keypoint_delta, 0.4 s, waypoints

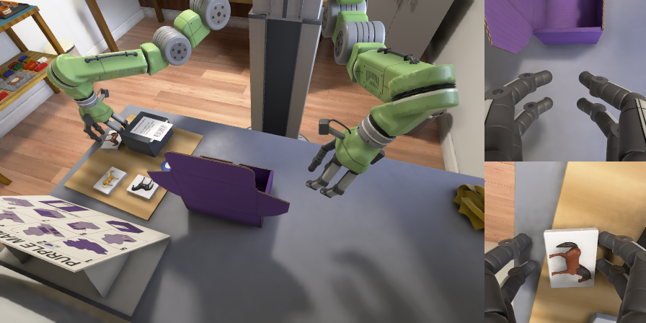R -485 623 584, 1 100 0, 100 -1 -9, 79, tips 18 -49 147, 18 46 146, -18 46 146, -18 -44 146. L 153 475 296, -42 91 -2, 26 14 95, 30, tips 18 23 146, 18 -23 146, -18 -23 146, -18 23 146. Base. Camera 645, -3 81 59, 100 4 0

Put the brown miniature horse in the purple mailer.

R501500498514499497482501503t500507500i500491500m500490500r500508500 L500499500t500501500i500500500m500500500r500502500 B500500500
